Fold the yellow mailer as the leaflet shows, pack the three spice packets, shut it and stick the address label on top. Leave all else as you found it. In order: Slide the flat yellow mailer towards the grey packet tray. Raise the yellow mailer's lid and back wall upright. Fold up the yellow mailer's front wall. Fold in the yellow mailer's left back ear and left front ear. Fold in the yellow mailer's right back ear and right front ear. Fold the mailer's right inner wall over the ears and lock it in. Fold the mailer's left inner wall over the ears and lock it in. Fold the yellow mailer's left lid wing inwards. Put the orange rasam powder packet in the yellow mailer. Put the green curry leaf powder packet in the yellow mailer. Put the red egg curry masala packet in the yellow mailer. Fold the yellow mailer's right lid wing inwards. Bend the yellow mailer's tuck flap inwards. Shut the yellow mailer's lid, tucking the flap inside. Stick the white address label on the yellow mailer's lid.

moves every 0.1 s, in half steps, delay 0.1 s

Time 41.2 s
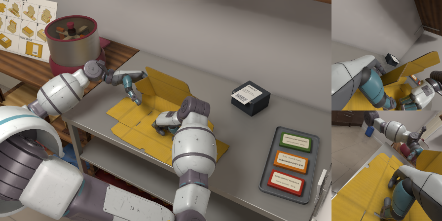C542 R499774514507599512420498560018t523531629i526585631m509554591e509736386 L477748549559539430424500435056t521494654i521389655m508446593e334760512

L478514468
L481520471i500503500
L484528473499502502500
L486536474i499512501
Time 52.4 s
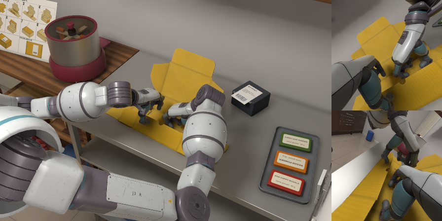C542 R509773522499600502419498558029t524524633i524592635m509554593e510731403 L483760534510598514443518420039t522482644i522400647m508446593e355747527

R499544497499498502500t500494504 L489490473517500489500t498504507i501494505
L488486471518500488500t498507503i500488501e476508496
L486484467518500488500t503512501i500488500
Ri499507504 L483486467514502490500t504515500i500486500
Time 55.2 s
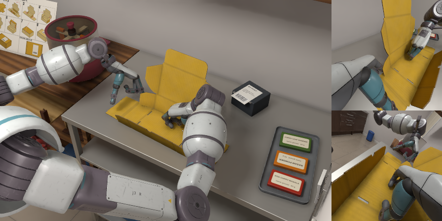C542 R509773522499600502419498558029t524524633i524592635m509554593e510731403 L456761559501584445409478464085t521514652i521370653m508446593e328734541

L508488448497504505500
Rt501494502 L512492446499494502500
L511502450503472495500
Rt501494502 L510510459509454487500i501501501
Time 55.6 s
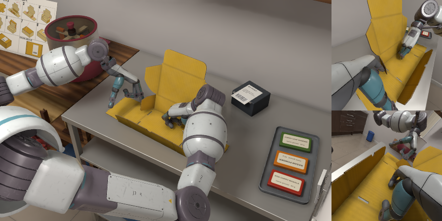C542 R509773522498600502419497558029t525524632i524592635m509554593e510731403 L457758548499583445410475464086t521514652i521370652m508446593e328734541

Rt501494501 L507518468515450477500
Ri498510505 L507520478519458474500i502501501
Rt502495501 L506516487512476482500e462528463
L507510497
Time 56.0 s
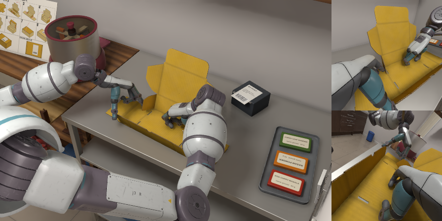C542 R509773522498600502418497558029t525524632i525592635m509554593e510731403 L459760541528587458424493435086t521515651i522370653m508446593e315743531

Rt502494501
Ri498511505 Lt501499501
Rt502493501
Rt503492501 Lt501498501i500498499
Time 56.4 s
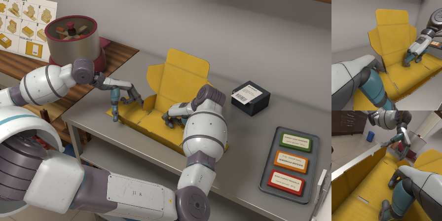C542 R509773523498600502418497558029t525524632i525592635m509554593e510731403 L459760541530586460425495434086t522515651i523373654m508446593e313744529

Li499497499
Rt504492501 L506508506502498501500i499502501
Rt504491501i498512505 L508514513505494496500t499499500i499505501
Rt503491501 L511518517506490494500t499499500i500510501
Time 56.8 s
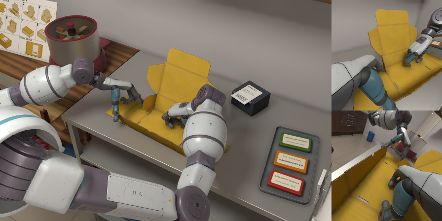C542 R509773523498600502418497557030t525522632i525592635m509554593e510731403 L459761542531587461426496433085t522515652i522373654m508446593e313744529

L513516520503486495500i500511501
Rt503491500 L517510521501482498500i500511500
L520506520500482500500t500486503i500504501m500500499
L521506519502484501500t500474505i501514502m500500496
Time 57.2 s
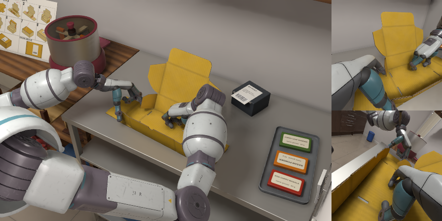C542 R509773523498600502418497557032t525521632i525592635m509554593e510731403 L462762546538586467434499424076t521513652i521388655m508446593e315748526

L522506517502486501500t501463505i502524502
Rt502492500 L524504511500488500500t501469502i502525500m500500496
L525504502t501476499i502519498m500500496
L526504493t501486498m500500496
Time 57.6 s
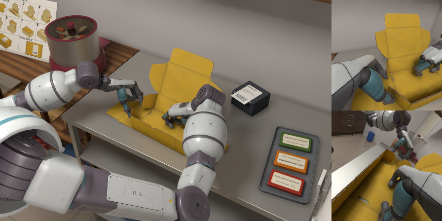C542 R509773522498600502418497557033t525520632i525592635m509554593e510731403 L466762548540586470441500420027t521477656i523412656m508446588e320751524

Ri497512504 L529504485t502489496i501509497m500500496
L535504480t501496497i500499499m500500496
L539504478t501506499i499491500m500500496
L540504479t500514500i498484501m500500496
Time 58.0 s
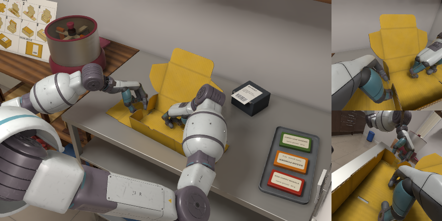C542 R509773522498600502418497557033t525520632i524593635m509554593e510731403 L471762544540586470441500420016t522468653i524417654m508445583e324752523

L538506479t500516501i498484501m500500496
L530508484t500514500i499486500m500499497
L522506488t500511500i499490500m500499500
L515504496t500508500i500493500m500500503
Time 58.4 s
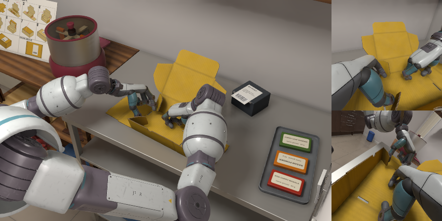C542 R509773522498600502418497557033t525520632i524593635m509554593e510731403 L478762539540587470441500420044t521486653i522398655m508445579e332754521

Ri498512504 Li500495500m500501505
Lt501504500i500496500m500501505
L505504503i500496500m500500505
Lm500500504
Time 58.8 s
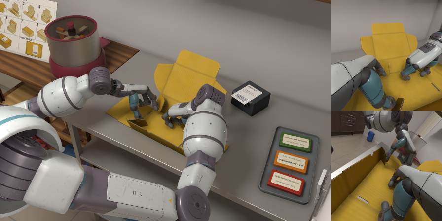C542 R509773522498600502418497557033t525520632i524593635m509554593e510731403 L478762539540587470441500420050t521490653i521394655m508446584e332754521

Lt500502500m500500504
L505506503m500500503
Lm500500503
Lt500502500i500498500
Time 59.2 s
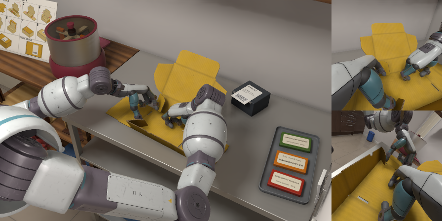C542 R509773522498600502418497557033t525520632i524593635m509554593e510731403 L478762539540586470441500420052t521492653i521393655m508446589e333754521

hold
Lm500500501
hold
Lm500500501
Ri498511504
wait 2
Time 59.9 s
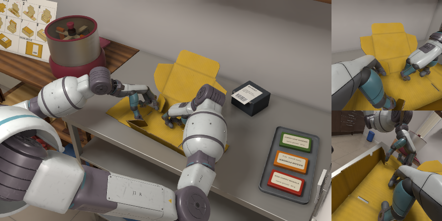C542 R509773522498600502418497557033t525520632i524593635m509554593e510731403 L478762539540586470441500419053t521492653i521392655m508446591e333754521

L492504512e487494508
L480502520t500502500i500497500m500500501e475490512
L468500530t500504500i500496500e466488511
L462500535t500505500i500496500m500500502e459488511
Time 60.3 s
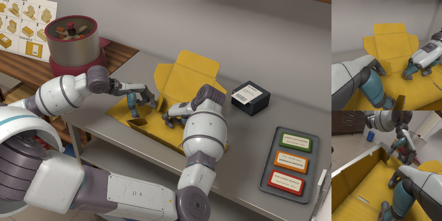C542 R509773522498600502418497557033t525520632i524593635m509554593e510731403 L475762541540587470441500419054t521493653i521391655m508446592e330753522

L451496542i500497499e450482515
Ri498510504 L442492548501500503500e441476521
L439482553504510505500
L445478547506520509500
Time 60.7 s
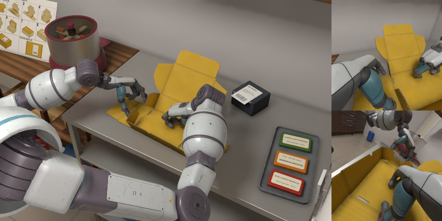C542 R509773522498600502418497557033t525520632i524593635m509554593e510731403 L463759550539587471440500420060t521497653i521387654m508446593e320749525

L468482534503516507500
hold
L504506505499502502500
L505506503
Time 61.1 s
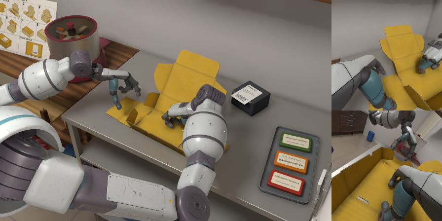C542 R509773522498600502418497558033t525520632i524593635m509554593e510731403 L457756555534589469433500426061t521497653i521387654m508446593e313742531

hold
Lt500502500i501497501m500500505
Lt500507500i503492501m499496524
Lt500512499i506487500m498470550
Ri498509504 Lt501513499i507488499m498441553
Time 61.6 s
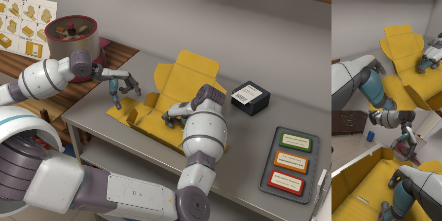C542 R509773522498600502418497558033t525520632i524593635m509554593e510731403 L457756555534589470433500426065t521500653i522383655m508446601e313742531

Lt501510499i506492499m499430536
Li503497499
Lm500476501
hold
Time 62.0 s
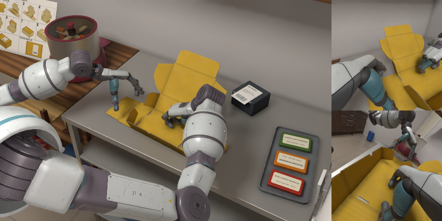C542 R509773522498600502418497558034t525520632i524593635m509554593e510731403 L457756555534589470433500426118t522513652i530371654m506377655e313742531

hold
L507482504506518506500t499493501i500507501m500503500
L511460505511536512500t499489501i500510501m500507500
L516452508512544510500t500487501i500512501m500510500
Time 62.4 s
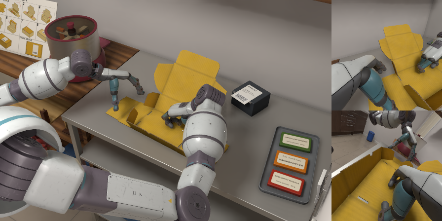C542 R509773522498600502418497558034t525520632i524593635m509554593e510731403 L457755554531590469430500429119t522512652i530372654m506371654e313741533

L517462504511546509500t500488500i500511500m500511500
L518470505512546508500t500489500i500511500m500511500
Ri498508504 L524474504510546507500t500489500i500511500m500511500
L532480502508546506500t500489500i500511500m500511500
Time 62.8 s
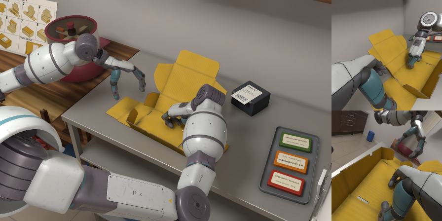C542 R509773522498600502418497558034t525520632i524593635m509554593e510731403 L459745555513595472409501460087t521495653i530389655m506386654e323729545

L536482500508548503500t500488500i500511500m500512500
L539486499506548502500t500489500i500511500m500512500
L538490501506546502500t500490500i500511500m500512500
L537494503503546502500t500491500i500511500m500511500
